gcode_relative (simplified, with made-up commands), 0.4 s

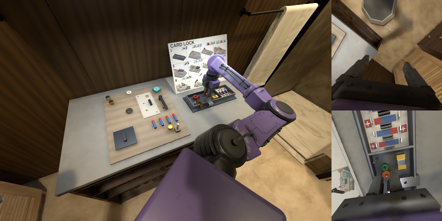R 238 -687 30, -4 -6 -100, -86 51 0, 22. L 408 191 228, 0 0 -100, 0 100 0, 94. Base. Head -53 49. Camera 97 -62 549, 39 -52 -76, -80 -60 0

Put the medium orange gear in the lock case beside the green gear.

T1 G91 G1 X-0.7 Y0.8 Z-1.0 A0.0 B0.0 C0.0 S36.9
